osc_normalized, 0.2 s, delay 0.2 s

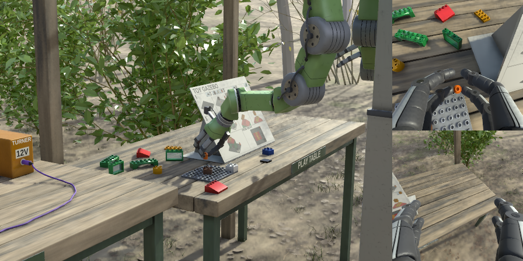R 354 -619 339, 77 -26 -58, -31 -95 1, 126, tips 18 -74 147, 18 74 147, -18 74 147, -18 -74 147. L 552 87 63, 62 -7 -78, -13 -99 -1, 9, tips 18 12 147, 18 -12 147, -18 -14 147, -18 14 147. Base. Camera -768 1722 585, 62 -75 -21, -77 -64 0

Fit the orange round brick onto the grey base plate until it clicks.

[0.000, 0.000, 0.000, 0.000, 0.000, 0.000, -1.00, 0.000, 0.000, 0.000, 0.000, 0.000, 0.000, 0.000, 0.000, 0.000, 0.000, 0.000, 0.000, 0.002, -0.001, -0.007, 0.000, 0.000, 0.000, 0.86, 0.000, 0.000, 0.000, 0.000, 0.000, 0.000, 0.000, 0.006, -0.003, 0.000, -0.010, -0.005, 0.000, 0.000, 0.000]
